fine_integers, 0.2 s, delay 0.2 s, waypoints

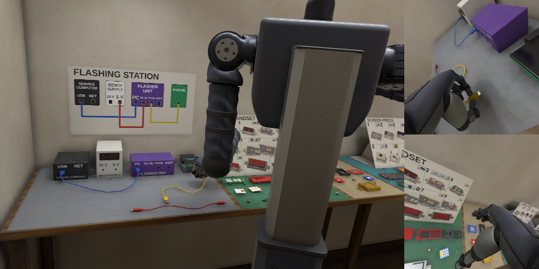R 492 -130 1115, 0 0 -100, 100 0 0, 96, tips 15 -12 123, 21 106 124, 4 106 125, -13 107 122, -28 104 102. L 324 303 832, 3 1 -100, 47 -88 1, 2, tips 19 -34 107, 18 -58 108, 6 -45 62, -10 -43 56, -22 -42 51. Base. Camera -783 142 1341, 95 15 -27, 18 -98 8
49216,-12961,111541,-22223,-22171,23,9600,1495,-1204,12306,2111,10564,12424,395,10632,12533,-1254,10668,12163,-2815,10435,10223,32367,30266,83205,-30454,-7592,-562,234,1872,-3423,10660,1844,-5772,10803,617,-4543,6241,-1000,-4301,5581,-2196,-4198,5076,0,0,0

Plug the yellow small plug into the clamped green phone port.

49225,-12891,111555,-22392,-22013,17,9600,1492,-1200,12307,2112,10562,12425,393,10631,12533,-1256,10666,12164,-2816,10434,10224,32799,30618,83194,-30416,-7645,-544,75,1985,-4822,9890,2119,-4467,9995,617,-4447,6374,-1014,-4285,5584,-2161,-4197,5069,1,0,-5
